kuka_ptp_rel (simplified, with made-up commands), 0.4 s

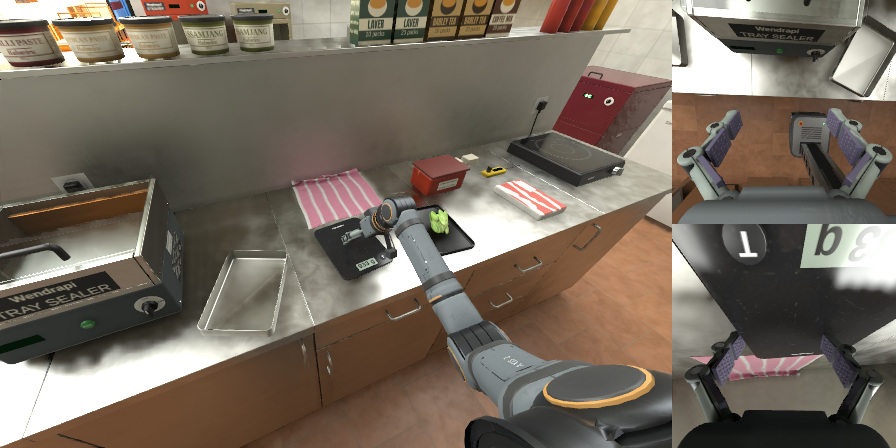R joints 23 23 85 31 -75 -6, 644 -323 880, 54 14 -83, -10 99 10, 100. L joints 22 111 126 109 -78 -142, 421 335 1181, 35 -3 -94, 6 -100 5, 106. Torso joints 715. Camera 130 -31 1457, 69 -29 -67, -38 -92 0

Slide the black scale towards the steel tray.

R: PTP_REL {A1 -1.63, A2 -5.59, A3 4.65, A4 -3.21, A5 -3.69, A6 -2.79}
R: GRIP(98.2)
L: PTP_REL {A1 0.07, A2 -0.19, A3 0.00, A4 -0.11, A5 -0.15, A6 0.04}
